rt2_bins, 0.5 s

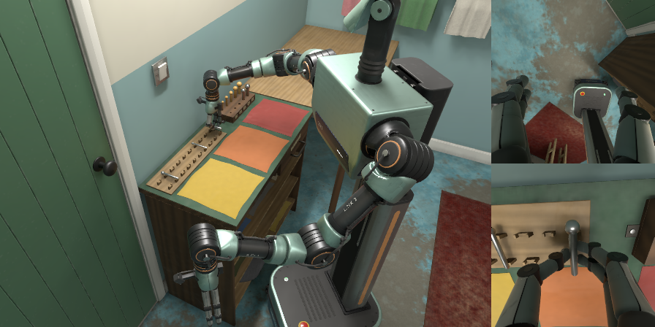R 379 -613 850, 0 0 -100, -65 -76 0, 5, tips 0 -11 144, 12 12 146, -12 11 146. L 545 237 894, 0 0 -100, 0 -100 0, 126, tips 0 75 145, 12 -74 147, -12 -74 147. Base. Camera 581 764 1828, -19 -73 -66, -97 24 1

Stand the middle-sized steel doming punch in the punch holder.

0 177 181 149 137 74 152 255 128 128 128 128 128 128 128 128 128 128 128 128 128 128 128 0 128 128 128 128 128 128 128 128 128 128 128 128
